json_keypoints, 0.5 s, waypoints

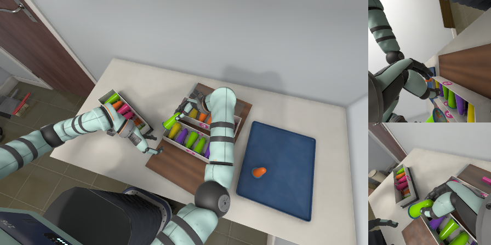R 563 -114 183, -70 51 -50, 71 46 -53, 18, tips 13 24 104, 17 54 105, 3 54 105. L 436 -89 156, 47 -41 -78, 59 80 -6, 34, tips 12 -16 104, 18 -63 105, 3 -63 105. Base. Camera 317 -292 760, 36 22 -91, 43 -90 -5
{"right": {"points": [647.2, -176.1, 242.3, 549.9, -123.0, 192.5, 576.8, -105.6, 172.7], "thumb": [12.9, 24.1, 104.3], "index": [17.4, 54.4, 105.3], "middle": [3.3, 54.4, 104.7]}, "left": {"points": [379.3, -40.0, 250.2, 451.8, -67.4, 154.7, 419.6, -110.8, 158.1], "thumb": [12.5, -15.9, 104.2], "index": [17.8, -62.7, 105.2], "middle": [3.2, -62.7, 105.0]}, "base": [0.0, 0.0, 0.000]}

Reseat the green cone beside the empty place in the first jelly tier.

{"right": {"points": [632.2, -173.5, 246.7, 540.8, -119.4, 189.6, 557.9, -109.5, 176.6], "thumb": [13.8, 32.2, 102.3], "index": [17.0, 47.9, 103.4], "middle": [3.7, 53.1, 104.8]}, "left": {"points": [384.1, -40.7, 257.5, 459.4, -65.4, 162.9, 426.6, -112.9, 166.9], "thumb": [12.5, -13.9, 104.2], "index": [17.8, -64.7, 105.2], "middle": [3.2, -64.7, 105.0]}, "base": [0.8, -0.8, -0.001]}
